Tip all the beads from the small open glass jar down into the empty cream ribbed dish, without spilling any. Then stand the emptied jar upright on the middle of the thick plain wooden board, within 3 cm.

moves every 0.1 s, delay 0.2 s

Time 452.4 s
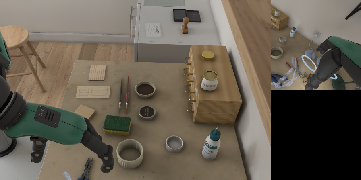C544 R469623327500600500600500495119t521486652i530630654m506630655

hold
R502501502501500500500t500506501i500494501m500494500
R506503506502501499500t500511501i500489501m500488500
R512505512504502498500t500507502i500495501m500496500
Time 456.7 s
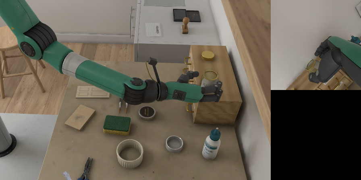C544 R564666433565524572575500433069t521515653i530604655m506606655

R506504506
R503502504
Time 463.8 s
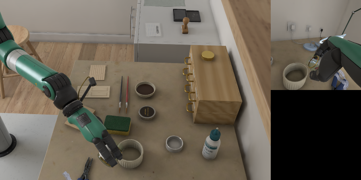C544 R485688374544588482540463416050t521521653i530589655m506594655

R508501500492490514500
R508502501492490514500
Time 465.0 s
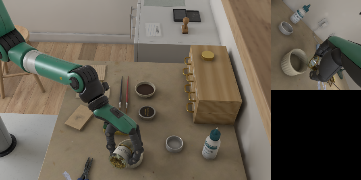C544 R493691374499589455589481458050t521521653i530589655m506594655

R504501504492493509500
R504500503492494508500t503532493
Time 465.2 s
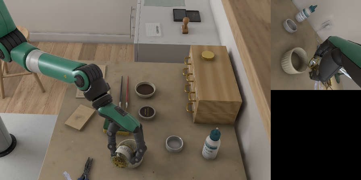C544 R494691374494586449592486464050t521521653i530589655m506594655

R504500503492495508500
R503500503492495507500
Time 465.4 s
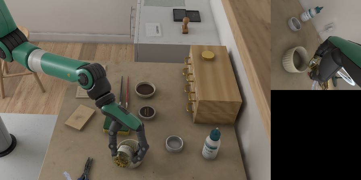C544 R495691374492583445594489469050t521521653i530589655m506594655

R503500504492495507500
R503501504492495507500
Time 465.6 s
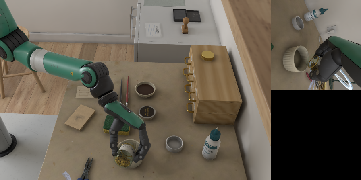C544 R496691375488578438597494475050t521521653i530589655m506594655

R504500504492495506500
R503500504492495506500
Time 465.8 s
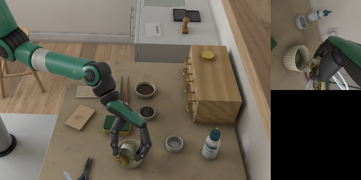C544 R496691375487574434597497478050t521521653i530589655m506594655

R502500504491495506500
R502500504491495505500
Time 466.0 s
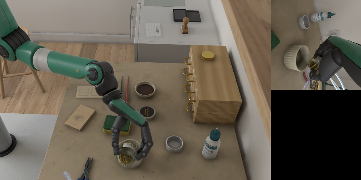C544 R497691376486569429598501482050t522521653i530589655m506594655

R502500504491495505500
R502500505491496505500
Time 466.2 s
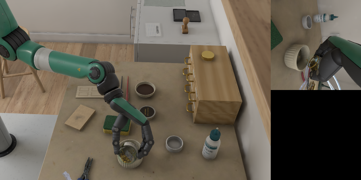C544 R497691377486562423599505486050t522521653i530589655m506594655

R501500505490496504500
R501500504490495504500
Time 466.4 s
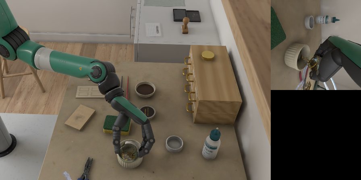C544 R498691377487556418599508489050t522521653i530589655m506594655

R501500505490495503500
R501499505490495503500
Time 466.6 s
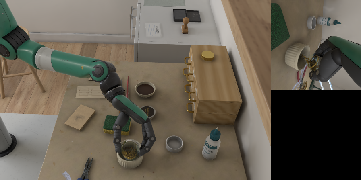C544 R498690378487549414599511491050t522521653i530589655m506594655

R500499504489496503500
R500499504489496502500
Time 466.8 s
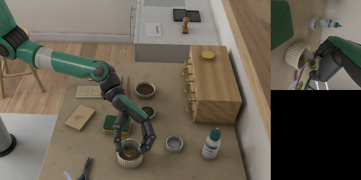C544 R499690379490542410599513495050t522521653i530589655m506594655

R500499505488495501500
R499498504487495500500
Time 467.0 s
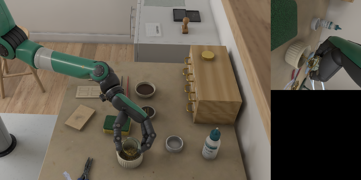C544 R499689380492534406599515496050t522521653i530589655m506594655

R499498505487494499500
R498498505487494499500
